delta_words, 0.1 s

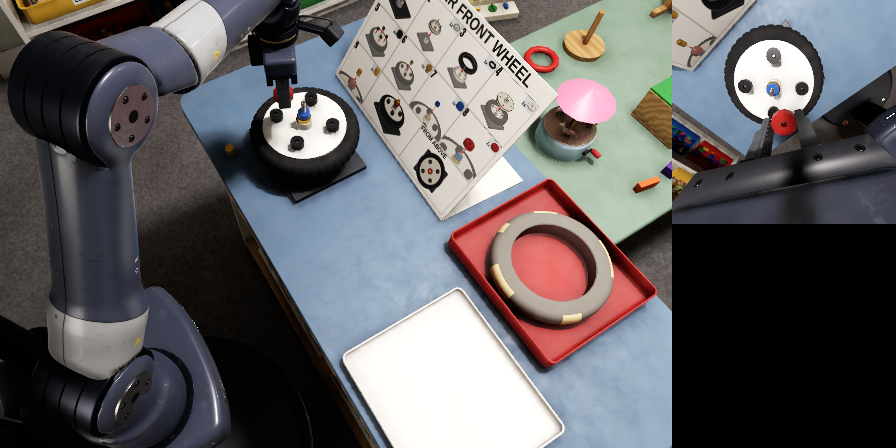R -87 658 607, -1 100 -1, 12 -1 -99, 33. Base. Camera 843, 0 88 47, 100 0 0

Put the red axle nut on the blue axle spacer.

R right 24 down 9 away 11 ccw 13 close 32 B500500500
